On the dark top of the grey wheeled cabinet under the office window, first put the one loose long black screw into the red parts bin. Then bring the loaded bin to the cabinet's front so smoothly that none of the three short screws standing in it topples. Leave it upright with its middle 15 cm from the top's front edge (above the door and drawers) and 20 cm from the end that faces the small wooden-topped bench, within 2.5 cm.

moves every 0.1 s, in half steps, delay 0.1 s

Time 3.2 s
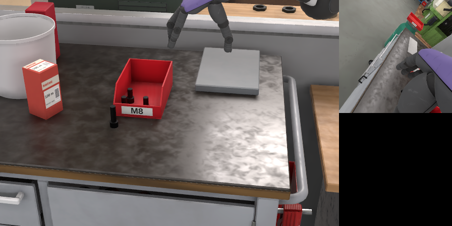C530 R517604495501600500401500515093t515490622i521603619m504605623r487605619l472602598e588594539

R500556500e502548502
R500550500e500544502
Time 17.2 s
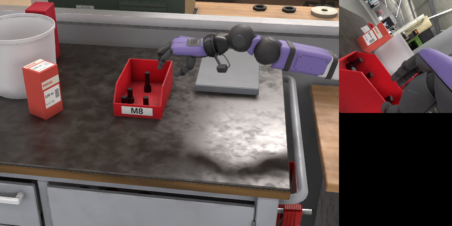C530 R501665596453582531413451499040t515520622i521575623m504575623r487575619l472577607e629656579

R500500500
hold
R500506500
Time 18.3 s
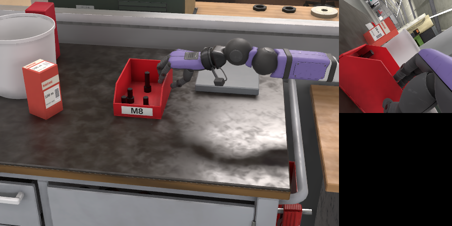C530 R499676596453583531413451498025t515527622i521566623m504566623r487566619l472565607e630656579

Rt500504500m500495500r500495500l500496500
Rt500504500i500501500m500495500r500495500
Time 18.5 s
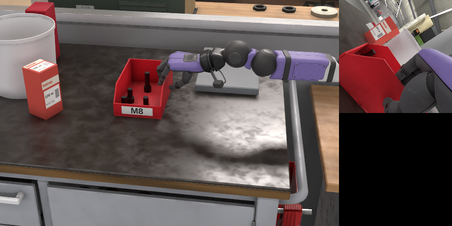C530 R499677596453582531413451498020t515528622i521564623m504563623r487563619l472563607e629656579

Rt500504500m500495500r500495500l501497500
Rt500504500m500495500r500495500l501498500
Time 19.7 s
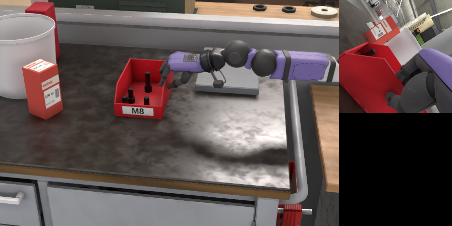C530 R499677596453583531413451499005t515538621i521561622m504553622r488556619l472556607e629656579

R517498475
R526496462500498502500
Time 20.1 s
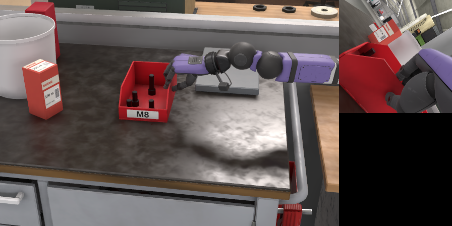C530 R503677590453583531412452498005t515537621i521561622m504553622r488556619l472556607e632657578

R548498430500498502500
R554498425500496502500
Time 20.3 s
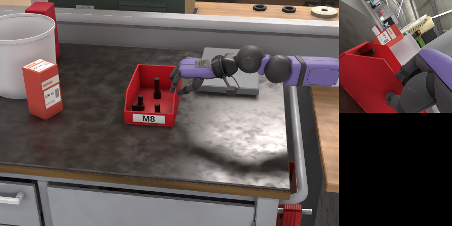C530 R508677584453583530413451498005t515537621i521561622m504553622r488556619l472556607e636658577

R556498423
R556498423500498502500
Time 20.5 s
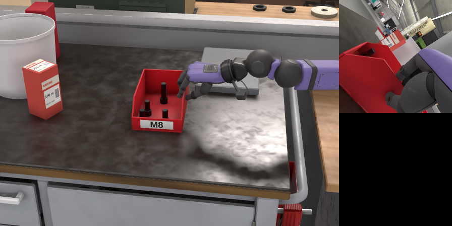C530 R514677576453583530413451497005t515537621i521561622m504553622r488556619l472556607e640659575

R556498423500498502500
R556498423
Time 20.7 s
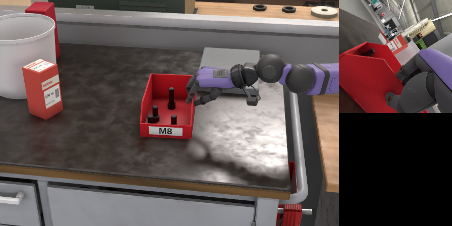C530 R519677568452583529413451496005t515537621i521561622m504553622r488556619l472556607e644660575

R556498423500498502500
R554498423
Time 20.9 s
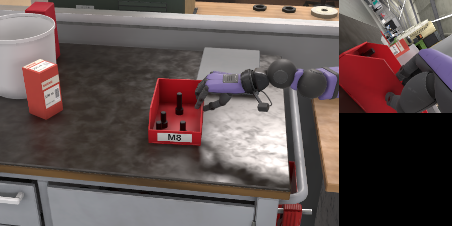C530 R525676560452583529413451496005t515537621i521561622m504553622r488556619l472556607e647660574

R554500423500496502500
R554500423
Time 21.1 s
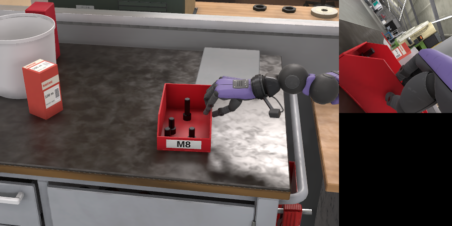C530 R531676553452583529413451495005t515537621i521561622m504553622r488556619l472556607e649660573

R553500429
R548498434500498500500
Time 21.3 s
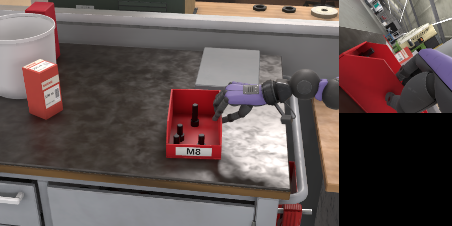C530 R536676545451583528413451494005t515537621i521561622m504553622r488556619l472556607e650660572

R540500445
R531500455
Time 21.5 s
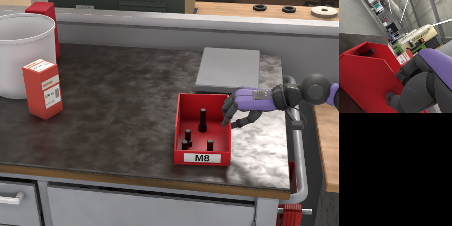C530 R541676538451583528413451493005t515537621i521560622m504553622r488556619l472556607e650660570

R522502470
R514502482
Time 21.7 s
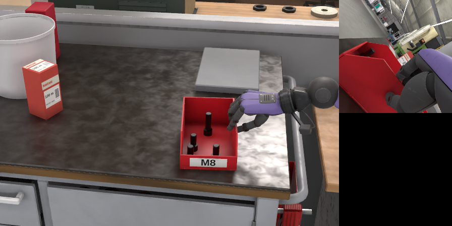C530 R544676534451583528413451493005t515537621i521560622m504553622r488556619l472556607e650660568

R505502493
hold
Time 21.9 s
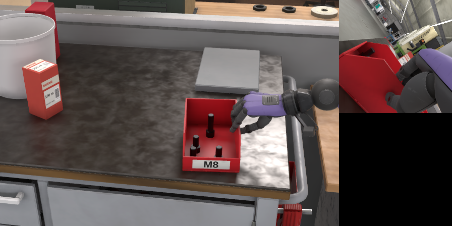C530 R545676533451583528413451493005t515537621i521560622m504553622r488556619l472556607e650660568

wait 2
Rt501510496i500496499m501497499r500498499l500499500
Rt500499500i501500500m500499500r500501500l501500500
Rt500499500i500502500m500502500r500502500l500502500
Rt500498500i500503500m500503500r500503500l500501500
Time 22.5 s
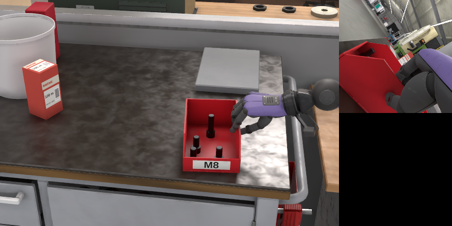C530 R545676533451583528413451493006t515537621i521561622m504554623r488556619l472556607e650660567

Rt500497500i499504500m500504500r500504500l499504500
Rt500494500i500506500m500509500r500508500l501506500
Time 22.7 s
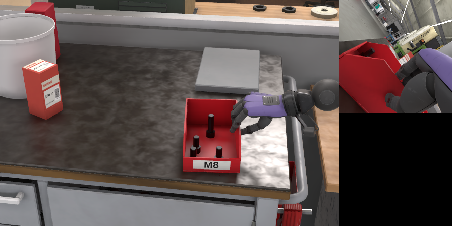C530 R545677533451583528413451493009t515535621i521563622m504556623r488558619l472558608e650660567

Ri500503500m500508500l501511500
Ri500500501m500506500l501508500
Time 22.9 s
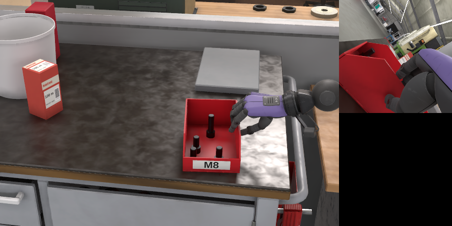C530 R545677532451583528413451493013t515534621i521565622m504558623r488560619l472560608e650660568

Rt500499501i500498501l500504500
hold
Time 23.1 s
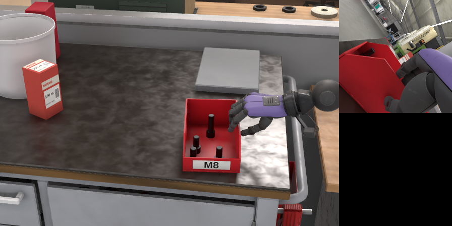C530 R545677533451583528413451493021t515530621i521567623m504564623r488566619l473568608e650660568

R500494500500498500500t500493501i500506500m500508500r500508500l500507500
R502486500t500493500i500508500
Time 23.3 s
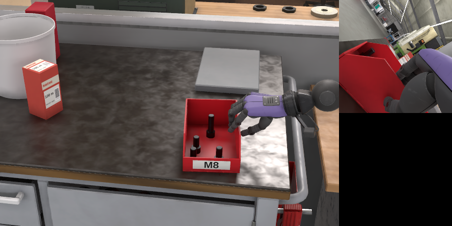C530 R545677533451583528413451493021t515529622i521566623m504565623r488566619l473569608e650660568

R504472501500494500500i500506500
R506456499500492500500i500502499
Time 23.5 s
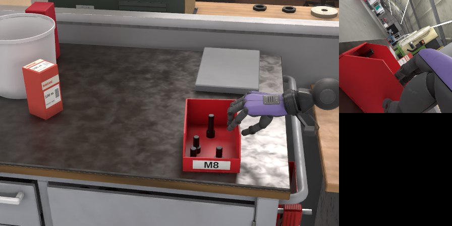C530 R545676533451583527413451492028t515526622i521569624m504569623r488570619l472573608e650660568

R512440502500488500500t501496500i500503499m500504500r500503500l500503500
R516430499500486500500t501488500i500512500m500512500r500511500l500511498
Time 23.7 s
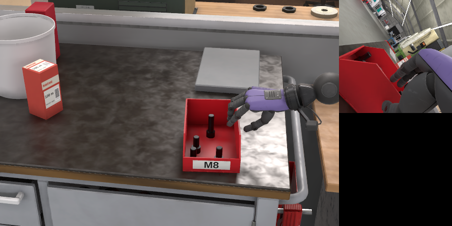C530 R546671533450583526414451490035t514523622i521573623m504573623r488574619l473575608e650660568

R520430502500482500500t500488500r500511500
R520432500500480500500
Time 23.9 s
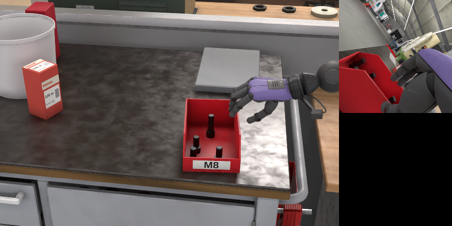C530 R548664533449583523414451486044t515518622i521577623m504578623r488578620l472579607e651660569

R520444502500484500500
R514460501500488502500
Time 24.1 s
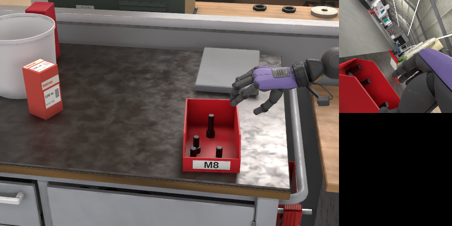C530 R550657532447583520415451479058t515511622i521584623m504584623r488585619l472586605e651660569

R506478499
hold
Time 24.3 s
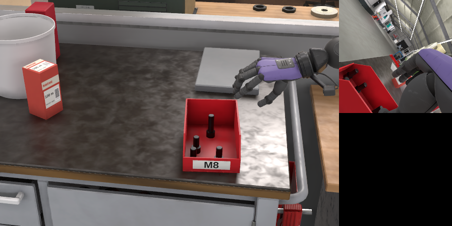C530 R551653532446582517417450476060t515510622i521585623m504585623r488585619l472586605e651660569

R500498498500500500500
hold
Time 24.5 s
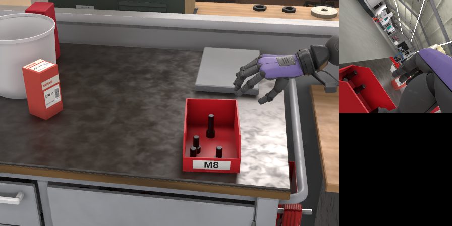C530 R551652532446582517417450475060t515510622i521585623m504585623r488585619l472586605e651660569

hold
hold
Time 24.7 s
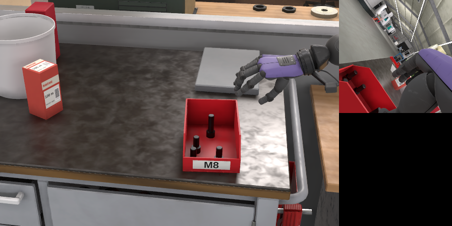C530 R552652532446582517417450475060t515510622i521585623m504585623r488585619l472586605e651660569

hold
hold
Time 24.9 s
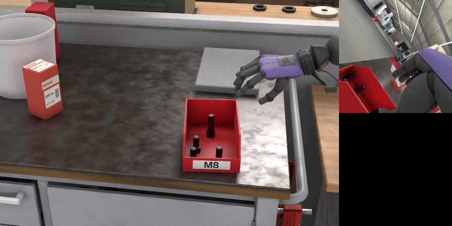C530 R552652532446582517417450475060t515510622i521585623m504585623r488585619l472586605e651660569

hold
hold
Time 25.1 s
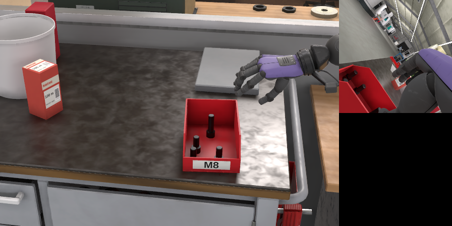C530 R552652532446582517417450475060t515510622i521585623m504585623r488585619l472586605e651660569

hold
hold
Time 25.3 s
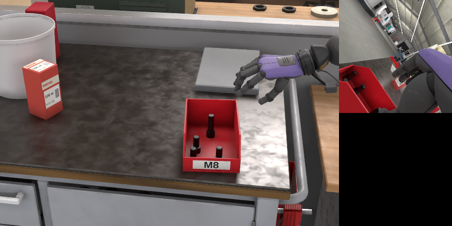C530 R552652532446582517417450475060t515510622i521585623m504585623r488585619l472586605e651660569

done
